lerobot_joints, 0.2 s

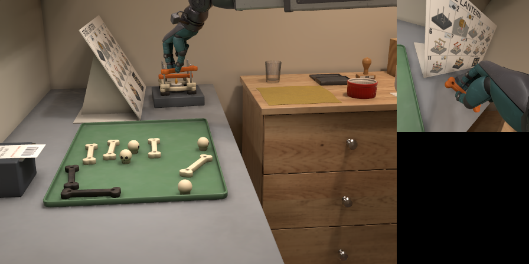R joints 4 86 110 -16 -52 29, 744 -76 147, 1 2 -100, 89 -45 0, 9, tips 15 35 122, 23 60 122, 6 58 123, -8 29 64, -17 31 56. Torso joints 709. Base. Camera 110 1231 431, 38 -87 -31, -92 -39 -2
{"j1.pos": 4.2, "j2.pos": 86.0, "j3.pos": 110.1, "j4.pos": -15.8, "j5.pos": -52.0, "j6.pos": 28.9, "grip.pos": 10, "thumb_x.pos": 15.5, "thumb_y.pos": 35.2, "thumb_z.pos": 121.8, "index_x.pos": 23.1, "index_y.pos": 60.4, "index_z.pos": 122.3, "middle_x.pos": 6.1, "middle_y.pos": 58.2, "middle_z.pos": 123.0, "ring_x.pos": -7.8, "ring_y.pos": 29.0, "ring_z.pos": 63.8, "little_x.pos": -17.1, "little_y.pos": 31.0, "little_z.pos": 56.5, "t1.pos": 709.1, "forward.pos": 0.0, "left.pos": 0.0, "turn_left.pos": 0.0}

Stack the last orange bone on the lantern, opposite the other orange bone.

{"j1.pos": 7.0, "j2.pos": 87.3, "j3.pos": 150.1, "j4.pos": -21.5, "j5.pos": -55.8, "j6.pos": 38.7, "grip.pos": 0, "thumb_x.pos": 15.4, "thumb_y.pos": 44.5, "thumb_z.pos": 118.7, "index_x.pos": 22.7, "index_y.pos": 58.0, "index_z.pos": 121.8, "middle_x.pos": 6.4, "middle_y.pos": 52.1, "middle_z.pos": 121.0, "ring_x.pos": -8.1, "ring_y.pos": 29.3, "ring_z.pos": 62.2, "little_x.pos": -16.4, "little_y.pos": 30.9, "little_z.pos": 58.2, "t1.pos": 709.0, "forward.pos": 0.1, "left.pos": -0.1, "turn_left.pos": 0.0}
